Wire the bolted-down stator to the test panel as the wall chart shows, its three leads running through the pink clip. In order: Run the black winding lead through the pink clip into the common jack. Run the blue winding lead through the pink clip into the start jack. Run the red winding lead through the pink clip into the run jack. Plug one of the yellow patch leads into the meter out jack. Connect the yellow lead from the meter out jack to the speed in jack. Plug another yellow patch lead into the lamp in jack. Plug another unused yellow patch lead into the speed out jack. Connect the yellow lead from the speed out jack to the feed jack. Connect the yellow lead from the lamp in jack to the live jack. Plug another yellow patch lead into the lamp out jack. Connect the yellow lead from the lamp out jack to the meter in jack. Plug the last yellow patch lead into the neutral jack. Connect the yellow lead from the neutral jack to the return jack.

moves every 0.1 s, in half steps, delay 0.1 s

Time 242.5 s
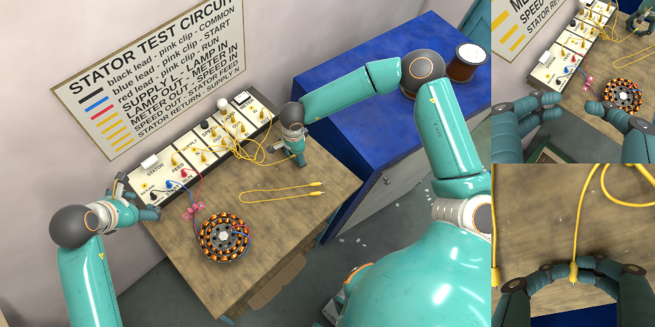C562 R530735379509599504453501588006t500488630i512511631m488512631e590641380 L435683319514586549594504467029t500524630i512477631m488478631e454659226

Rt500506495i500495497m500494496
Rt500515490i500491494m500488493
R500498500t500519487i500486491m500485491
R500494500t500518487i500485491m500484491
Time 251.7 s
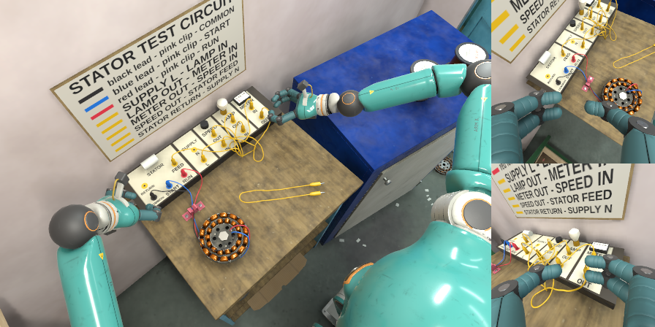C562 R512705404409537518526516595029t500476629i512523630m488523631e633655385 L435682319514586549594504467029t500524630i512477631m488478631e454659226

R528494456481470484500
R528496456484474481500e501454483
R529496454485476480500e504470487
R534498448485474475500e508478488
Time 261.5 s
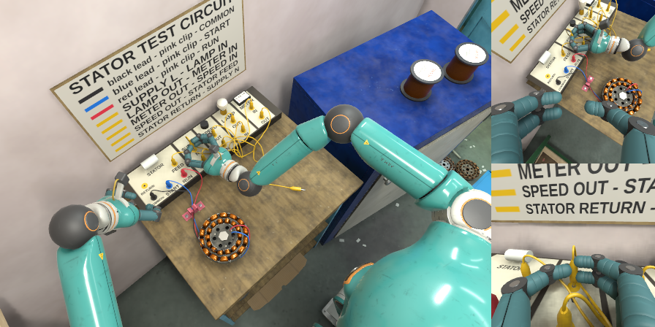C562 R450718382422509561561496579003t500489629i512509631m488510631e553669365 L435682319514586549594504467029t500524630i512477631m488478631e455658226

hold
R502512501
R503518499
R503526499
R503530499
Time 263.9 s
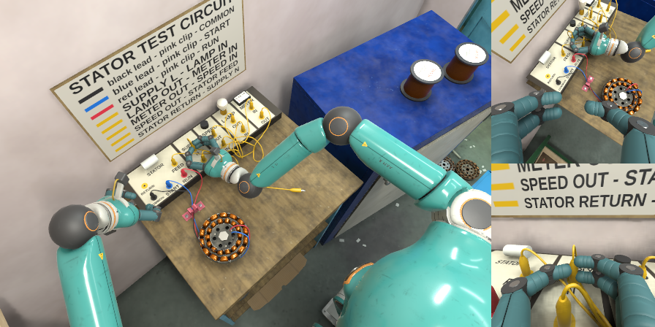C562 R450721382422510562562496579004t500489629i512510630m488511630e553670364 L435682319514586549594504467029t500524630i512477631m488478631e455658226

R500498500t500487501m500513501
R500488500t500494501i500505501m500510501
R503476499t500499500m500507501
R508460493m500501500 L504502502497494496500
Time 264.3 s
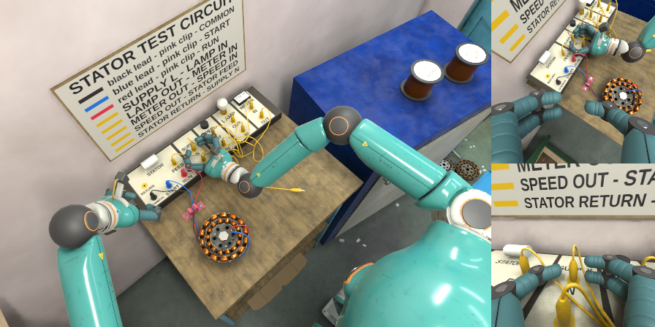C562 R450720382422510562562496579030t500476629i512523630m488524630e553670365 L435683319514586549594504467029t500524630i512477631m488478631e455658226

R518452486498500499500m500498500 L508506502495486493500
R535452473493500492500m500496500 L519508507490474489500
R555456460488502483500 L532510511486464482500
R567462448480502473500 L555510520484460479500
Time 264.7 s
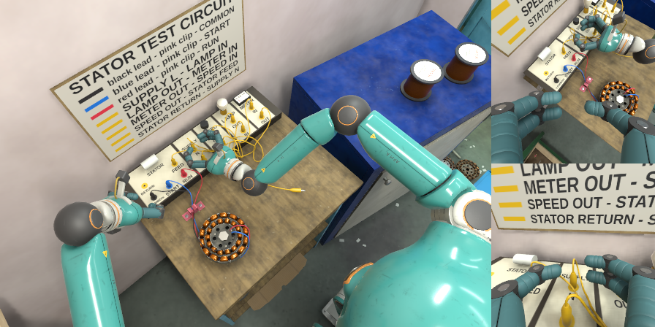C562 R455711378422513561561497579030t500476629i512523631m488524631e557660367 L436684320513587547597497478029t500524630i512477631m488478631e455658227

R574470447473500467500 L572510526483460481500
R576468461474502470500 L587508531484464483500
R576468485478504476500 L597506533485468486500
R576468517485506484500 L600504532485474489500
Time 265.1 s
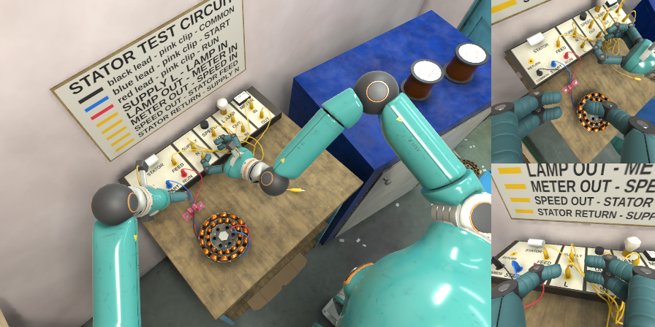C562 R470704368428538558561497579029t500476629i512523631m488523631e567644369 L451686325513591540598483508029t500524630i512477631m488478631e456656231

R579474542491510491500e578464526 L601502535487476489500
R582482557495512496500e578476526 L601502535489478490500
R583488562496514498500 L601500535489478490500
R584494565497516496500 L599500534490478493500e523476553
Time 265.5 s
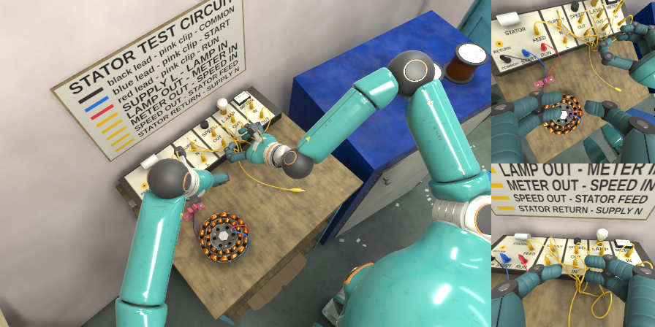C562 R488698375435548558566498575029t500476629i512523631m488523631e583636375 L474686332513593533593477528029t500524630i512477631m488478631e458652241

R584498565497518496500 L602502533490478493500e528476558
R584500565497518496500 L602504533491474491500e530482559
R584500565498518499500 L600510532489472490500e536482564
R583500564498520499500 L597518533487468489500e540486566
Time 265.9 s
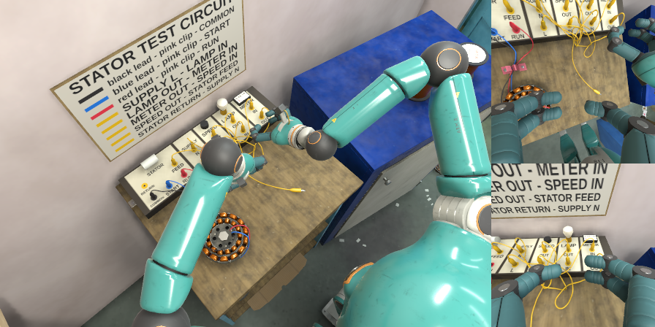C562 R507698390443551565575499566029t500476629i512523631m488523631e601636380 L496687339513595528585475546029t500524630i512477631m488478631e464647254

R583500564498522499500 L595526534485462490500e545490568
R581500563498524499500 L587542531482458491500e546498566
R584500565498524499500 L578554526480454491500e549502565
R583498564498524499500 L564566524479452492500
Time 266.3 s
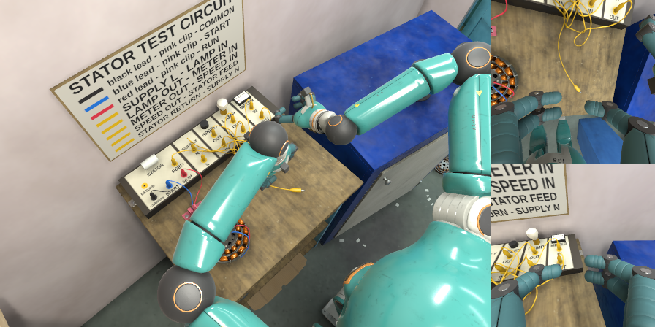C562 R525698404454552572584499554029t500476629i512523631m488523631e618639382 L516693346512597520568477570029t500524630i512477631m488478631e474645269

R583500564500526500500 L549576519478452496500
R577500561499526502500 L535584515477452498500
R572502554499522502500 L522590510477454498500
R555500542501518503500 L513586506480462499500
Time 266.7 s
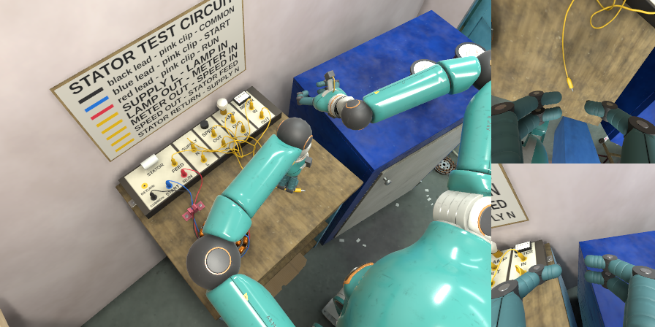C562 R543697418468552579593501537029t500476629i512523631m488523631e633644381 L528709350511599507537489592029t500524630i512477631m488478631e483649281

R535500528501512503500 L507572503487474500500
R516500512 L504548502493486501500
L500528500497494501500
L498512499
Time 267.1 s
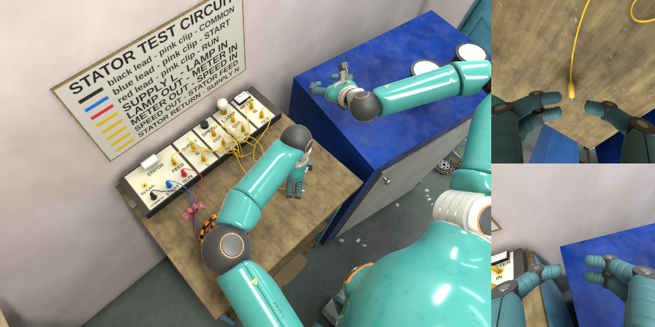C562 R552698425474552582596502529029t500476629i512523631m488523631e639647381 L530725350510599498517500599029t500524630i512477631m488478631e487657287

hold
L500500500
hold
L500502500t500495500i500505500m500504500
L501512498500496500500m500505500
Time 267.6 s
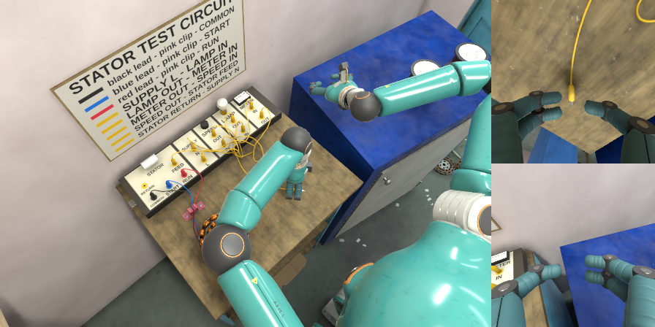C562 R552698425474552582596502529029t500476629i512523631m488523631e639647381 L530726350510599498516500599029t500524630i512477631m488478631e487658287

L501522498500490500500t500498500i500503500m500502500
L501530498500488500500t500496498i500504498m500504499
L499534497500488500500t500499500i500502500m500502500
L499532497t500496498i500505498m500505498
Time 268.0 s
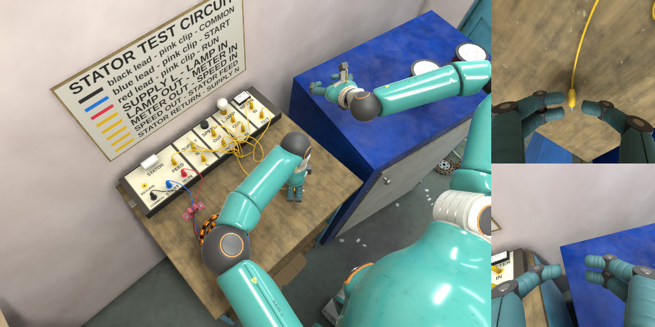C562 R552698425474552582596502529029t500476629i512523631m488523631e639647381 L530731350510600499509500600019t500519629i512482630m488482630e487659287

L500522500t500490495i500510496m500510496
L500514500t500499499i500502499m500502499
L500510500t500503502i500497502m500497502
L500506500m500494503
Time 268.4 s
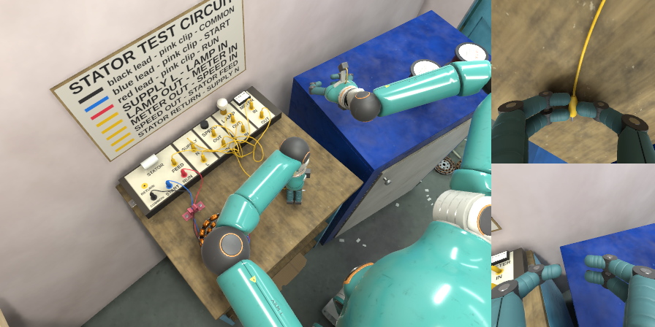C562 R552698425474552582596502529029t500476629i512523631m488523631e639647381 L530736350510600499508500600008t500513626i512488628m488488628e486662287

hold
hold
Lt500494500i500504500m500504500
Lm500505500
Li500505500m500505500
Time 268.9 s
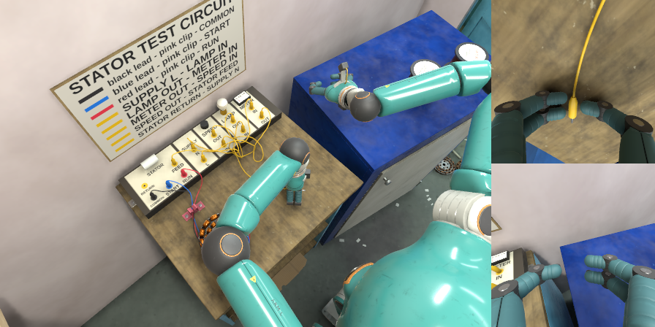C562 R552698425474552582596502529029t500476629i512523631m488523631e639647381 L530736350510600499508500600016t500517629i512485630m488484631e486663288

Lt500496500i500505500m500505500
Lt500502500i500505500m500501500
Lt500498498i500502499m500503498
Lt500491493i500507495m500508495
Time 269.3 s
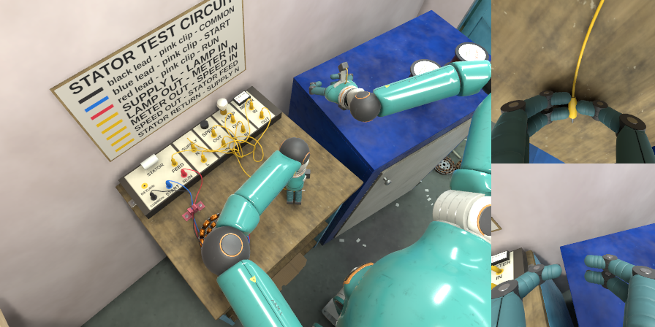C562 R552698424474552582596502529029t500476629i512523631m488523631e639647381 L530736350510600499508500600007t500513630i512489631m488488631e486663288

Lt500483488i500511492m500513492
Lt500483488i500513492m500514492
L500496500t500483488i500514492m500515491
L500488500t500483488m500516491
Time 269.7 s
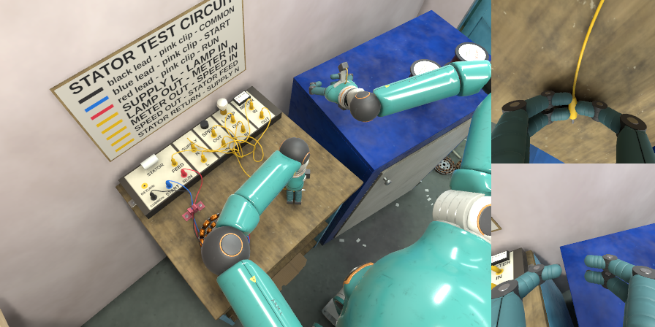C562 R552698425474552582596502529029t500476629i512523631m488523631e639647381 L530736350510600499508500600004t500511628i512491629m488489630e486663288

L500474500i500515491
L500466500t500482487
L500466500
L500474500
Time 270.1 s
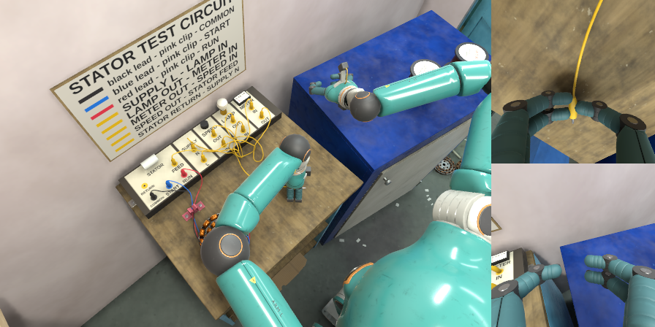C562 R552698425474552582596502529029t500476629i512523631m488523631e639647381 L530731350510600499508500600004t500511629i512491630m488489630e486659287

L500486500
L500494500
hold
L500500500
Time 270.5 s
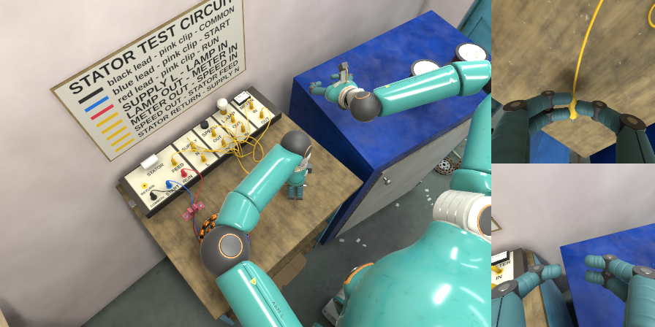C562 R552698425474552582596502529029t500476629i512523631m488523631e639647381 L530728350510600499508500600004t500511629i512491630m488489630e486658287

L500500500
L499492497505504498500
L495482496512510497500
L490468493523520493500
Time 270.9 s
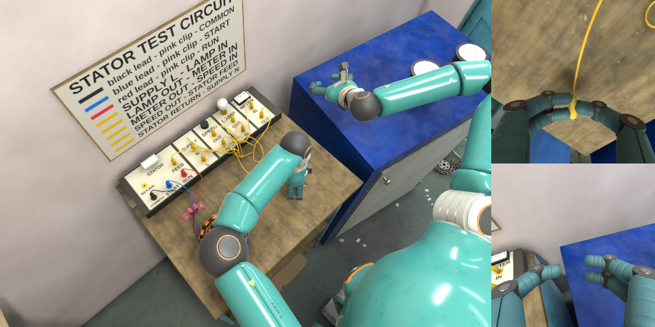C562 R552698425474552582596502529029t500476629i512523631m488523631e639647381 L529727350511599502510497599004t500511629i512491630m488489630e486658286

L487456489531528491500e448480446
L477452487537530491500
L467450486542530491500
L452454484545528495500
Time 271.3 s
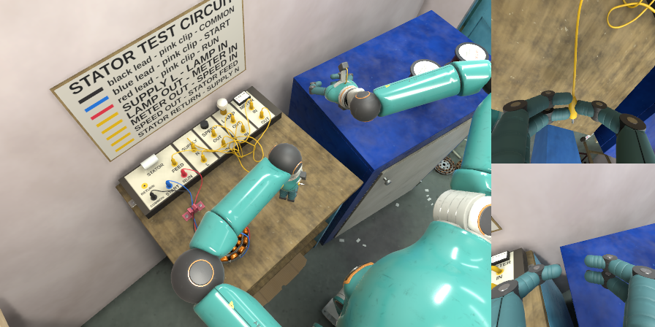C562 R552698425474552582596502529029t500476629i512523631m488523631e639647381 L526717348519595523528472592004t500511629i512491630m488489630e475654275

L440458482546526496500
L425464484547522498500
L414472485547518503500
L404480487548512507500
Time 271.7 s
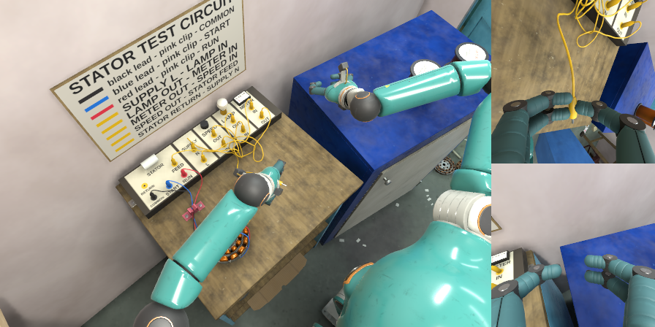C562 R552698425474552582596502529029t500476629i512523631m488523631e639647381 L512708345527582551543442570004t500511629i512491630m488489630e461658253

L400488487545508508500
L396492490541504511500e481526409
L396496495538500514500
L397500497536498517500
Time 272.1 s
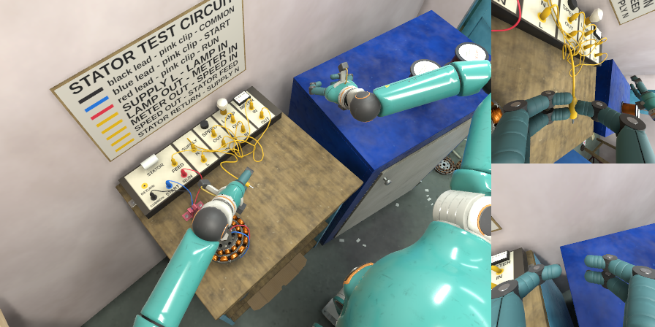C562 R552698424474552582596502529029t500476629i512523631m488523631e639647381 L487705343524561576552426543004t500511629i512491630m488489630e453666227

L396500499534496521500
L396502504531494524500
L397502506530494525500
L398502509528492529500
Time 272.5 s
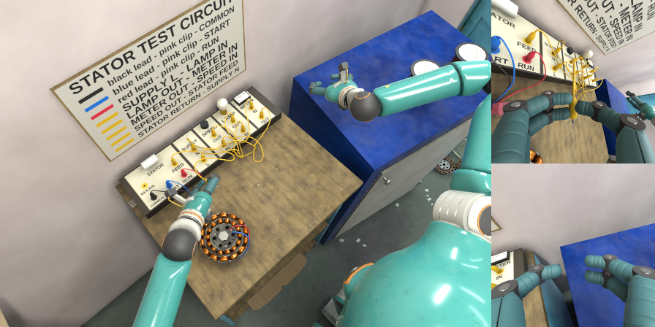C562 R552698424474552582596502529029t500476629i512523631m488523631e639647381 L467705344513546588562427529003t500511629i512491630m488489630e453670219

L398504509527492533500e500518491
L399504512524492538500e499516502
L398506513522490542500
L402508515519492544500
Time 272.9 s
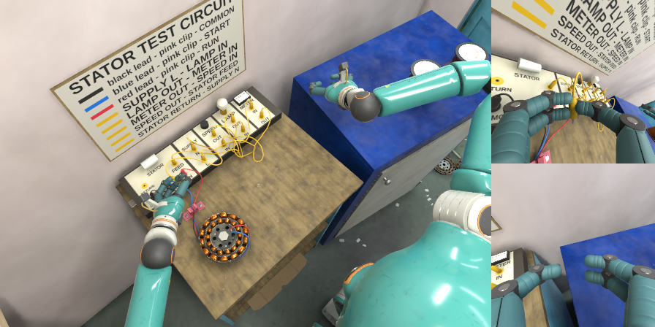C562 R552698424474552582596502529029t500476629i512523631m488523631e639647381 L444705346498530595578441520003t500511629i512491630m488489630e453675217

L405506514517492548500
L415506515513492551500
L428514512508494553500
L444516511504496551500
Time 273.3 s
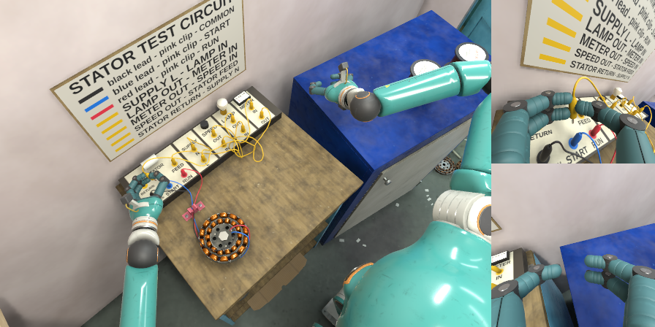C562 R552698425474552582596502529029t500476629i512523631m488523631e639647381 L425707350485516598594471519003t500511629i512491630m488489630e453682221

L463520509503498546500
L477528507501498536500
L487530505500498524500
L495526502
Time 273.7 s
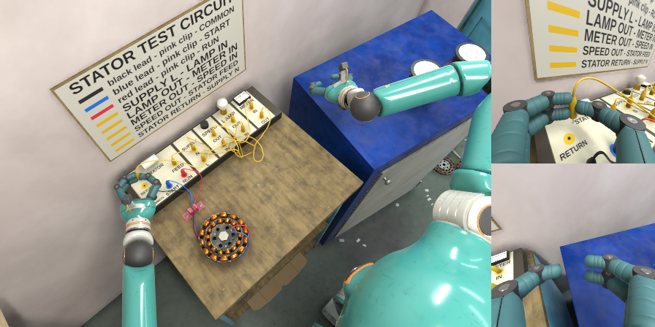C562 R552698425474552582596502529029t500476629i512523631m488523631e639647381 L418712351480509598598501520003t500511629i512491630m488489630e453690225

L499518502
L500510500
L500504500500500500500
hold
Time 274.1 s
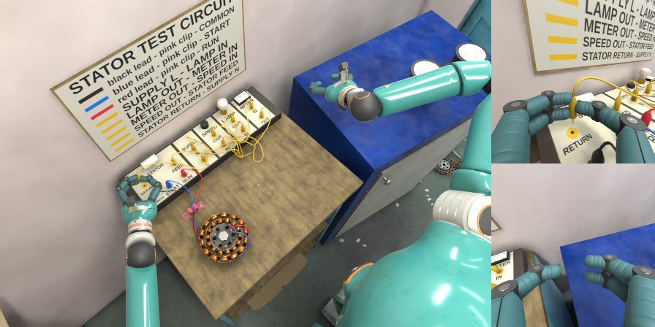C562 R552698425474552582596502529029t500476629i512523631m488523631e639647381 L417715352480509598598504520003t500511629i512491630m488489630e454694226

hold
L501506498
L499512497
L499518497
L500520500
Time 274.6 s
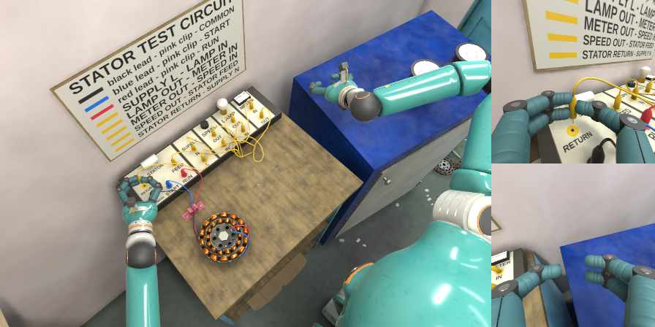C562 R552698425474552582596502529029t500476629i512523631m488523631e639647381 L417716351480509597598504520003t500511629i512491630m488489630e454695226

L502520501
L500516500
L500510500
L500508500
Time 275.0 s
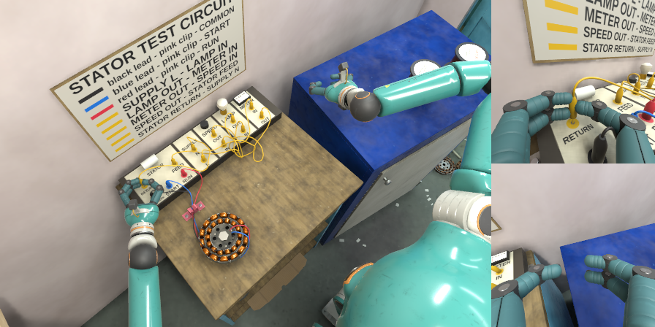C562 R552698425474552582596502529029t500476629i512523631m488523631e639647381 L417720351480509598598504520003t500511629i512491630m488489630e455697226

L498508499
hold
hold
L499508497
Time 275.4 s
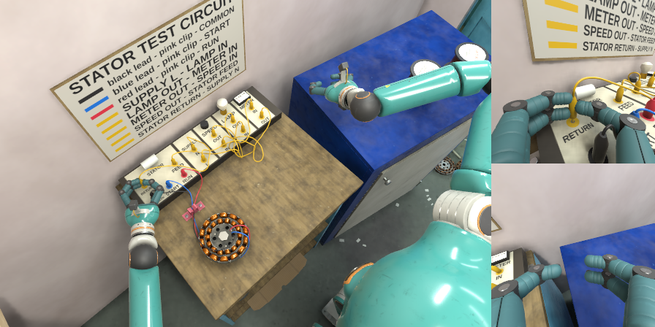C562 R552698424474552582596502529029t500476629i512523631m488523631e639647381 L418721351480509598598504520003t500511629i512491630m488489630e455697227

L499514497
L499520497
L499526497
L498528499
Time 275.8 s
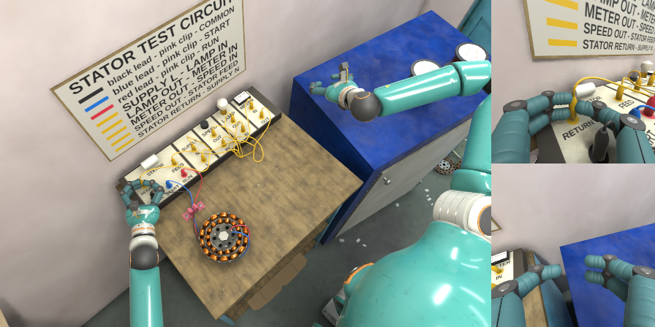C562 R552698424474552582596502529029t500476629i512523631m488523631e639647381 L418722351480508598598504520003t500511629i512491630m488489630e455698227

L499534497
L499536497
L498534499
hold
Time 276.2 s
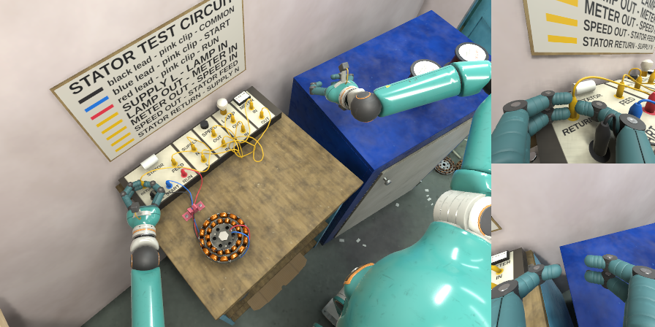C562 R552698424474552582596502529029t500476629i512523631m488523631e639647381 L418723351480507598598504520004t500511629i512491630m488489630e455699227

L498528499
L499516497
L499502497
L499498497
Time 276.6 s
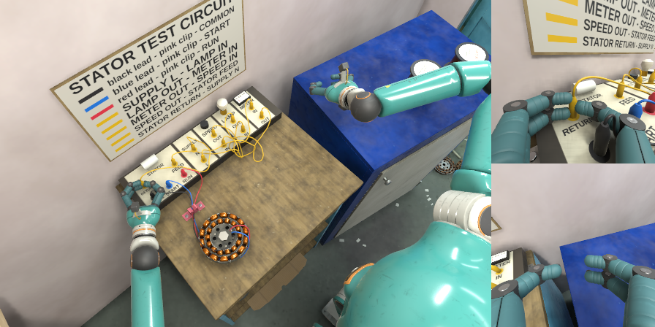C562 R552698424474552582596502529029t500476629i512523631m488523631e639647381 L418723351480508598598504520003t500511629i512491630m488489630e455699227

L498496499
hold
L500498500
L501500498502500501500
R500500500
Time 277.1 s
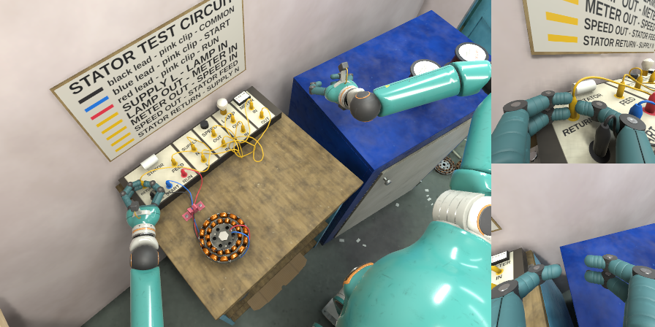C562 R552698425474552582596502529029t500476629i512523631m488523631e639647381 L418723351480509597598504520003t500511629i512491630m488489630e455698227

hold
hold
L498502499t500484489i500513492m500515492
Lt500495496i500503496m500504496
L500504500t500507501i500491500m500492500
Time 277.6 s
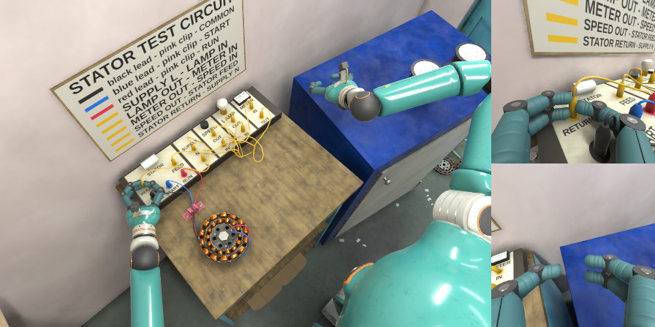C562 R552697425474552582596502529029t500476629i512523631m488523631e639647381 L417723351480508598598504520004t500511629i512491630m488490630e455699227

Lt500513502i500487500m500488500
L500500500t500514502i500486501m500487501
L501494498t500509501i500491501
L502486496t500503499i500497500
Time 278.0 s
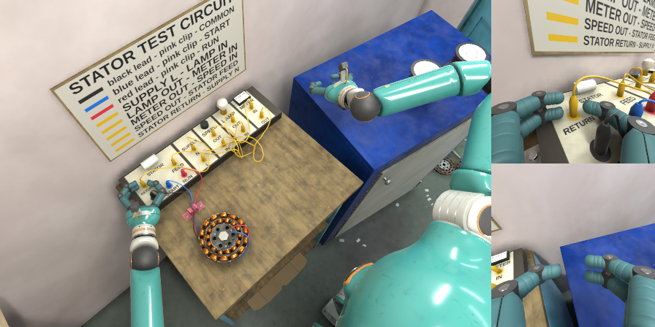C562 R552698425474552582596502529029t500476629i512523631m488523631e639647381 L417723351480509598598504520027t500523631i512479630m488479630e455699227

L502480492t500500499m500499500
L503468484t500499499m500501500
L505460471498500499500
L511456454494500499500
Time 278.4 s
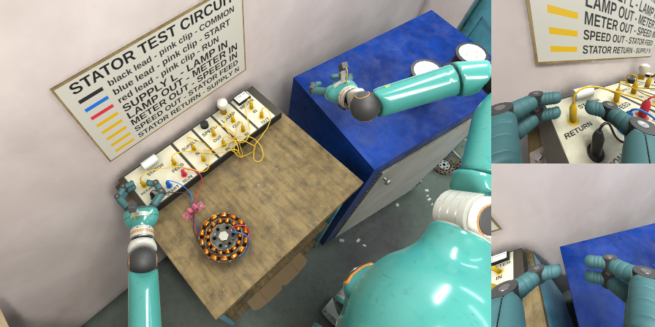C562 R552698425474552582596502529029t500476629i512523631m488523631e639647381 L418718348480509598598504520030t500524629i512477630m488477631e455697224

L513456440487500498500
L513466440482500496500
L513480449478502496500
L514486451476502495500
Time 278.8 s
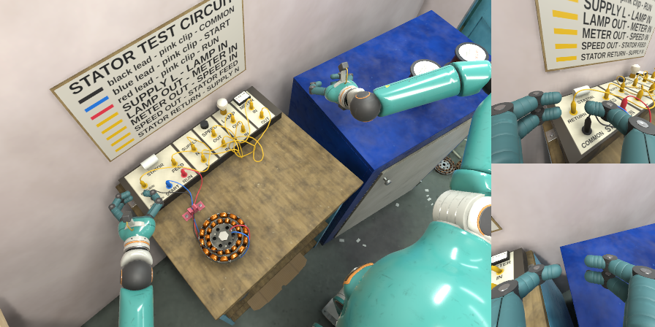C562 R552697424474552582596502529029t500476629i512523631m488523631e639647381 L421710336480519596598504520029t500524629i512477630m488477631e454688211

L512484448476500495500
L515482445476498495500
L518476444476500495500
L524472445477502493500
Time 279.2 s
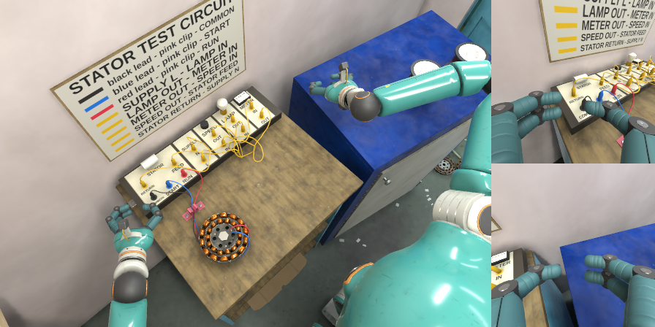C562 R552698425474552582596502529029t500476629i512523631m488523631e639647381 L423706323480539590598504520029t500524629i512477630m488477631e456663201

L534456448483502494500
L536446453490500497500
L530456465
L519470478
